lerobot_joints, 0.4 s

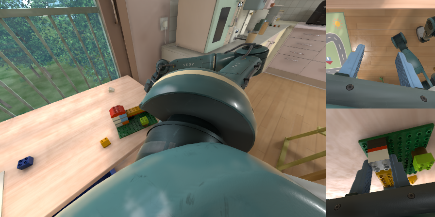R joints 83 120 -97 121 -68 58 -57, 273 -445 52, 33 37 -87, -75 67 0, 31. L joints 123 48 -102 113 114 -93 22, 392 187 220, 0 0 -100, -66 -75 0, 54. Torso joints 251. Base. Head -71 45. Camera 56 -77 442, 23 -67 -71, -95 -32 0
{"right_j1.pos": 83.4, "right_j2.pos": 120.4, "right_j3.pos": -97.4, "right_j4.pos": 120.9, "right_j5.pos": -68.4, "right_j6.pos": 58.4, "right_j7.pos": -57.4, "right_grip.pos": 28, "left_j1.pos": 122.8, "left_j2.pos": 47.6, "left_j3.pos": -102.5, "left_j4.pos": 112.5, "left_j5.pos": 114.4, "left_j6.pos": -93.1, "left_j7.pos": 22.1, "left_grip.pos": 49, "t1.pos": 251.4, "forward.pos": 0.0, "left.pos": 0.0, "turn_left.pos": 0.0, "pan.pos": -71.1, "tilt.pos": 44.9}

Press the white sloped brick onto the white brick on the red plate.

{"right_j1.pos": 83.3, "right_j2.pos": 120.4, "right_j3.pos": -97.5, "right_j4.pos": 120.9, "right_j5.pos": -68.5, "right_j6.pos": 58.2, "right_j7.pos": -57.4, "right_grip.pos": 41, "left_j1.pos": 122.8, "left_j2.pos": 47.5, "left_j3.pos": -102.4, "left_j4.pos": 112.5, "left_j5.pos": 114.5, "left_j6.pos": -93.1, "left_j7.pos": 22.1, "left_grip.pos": 49, "t1.pos": 251.7, "forward.pos": 0.0, "left.pos": 0.0, "turn_left.pos": 0.0, "pan.pos": -71.0, "tilt.pos": 44.9}
